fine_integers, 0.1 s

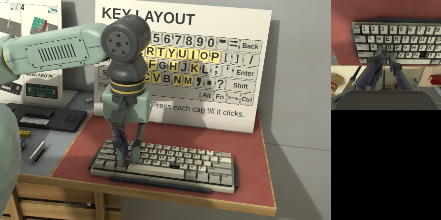R 463 -280 46, 0 0 -100, -20 -98 0, 13. Camera -89 -306 474, 86 -7 -50, -6 -100 4
46336,-28037,4591,-31261,3099,71,1331

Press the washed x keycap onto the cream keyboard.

46342,-28022,4567,-31310,3104,-47,2831
